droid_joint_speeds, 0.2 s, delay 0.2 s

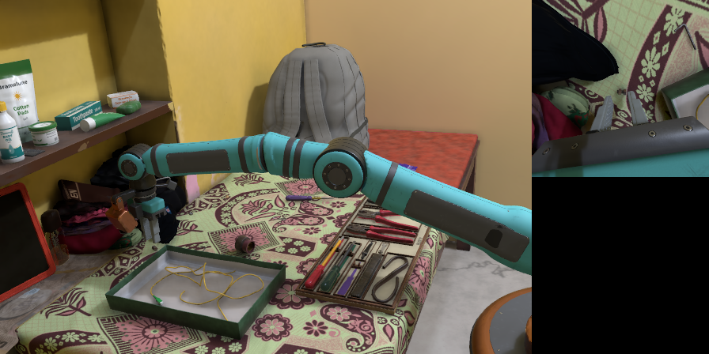R joints 32 62 34 0 84 -69, 990 -585 42, -1 0 -100, -60 80 0, 27. Base. Camera 932 830 725, -18 -91 -36, -97 23 -8

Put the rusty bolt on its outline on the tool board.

[0.00, -0.01, 0.02, 0.01, -0.02, 0.00, 0.74, 0.000, 0.000, 0.00]
